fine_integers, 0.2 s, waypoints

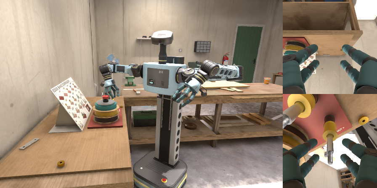R 337 -255 961, -5 35 -93, -99 -15 0, 47, tips 19 -32 131, 19 31 131, -19 31 131, -19 -31 131. L 434 333 1069, 47 -47 -75, 71 70 0, 46, tips 19 31 131, 19 -31 131, -19 -31 131, -19 31 131. Base. Camera 1209 685 1322, -77 -59 -26, -61 79 2
33654,-25476,96084,-21783,18807,4030,4673,1876,-3156,13057,1857,3137,13099,-1857,3055,13083,-1857,-3068,13091,43399,33342,106856,9390,22564,-3589,4594,1883,3121,13120,1857,-3093,13126,-1857,-3057,13103,-1857,3064,13075,0,0,0

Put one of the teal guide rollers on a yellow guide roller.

33836,-27304,100959,-21182,19128,4268,4646,1876,-3218,13053,1857,3112,13099,-1857,3087,13086,-1857,-3059,13100,43384,33355,106862,9387,22563,-3597,4561,1883,3186,13119,1857,-3080,13127,-1857,-3041,13111,-1857,3099,13079,-3,-3,1
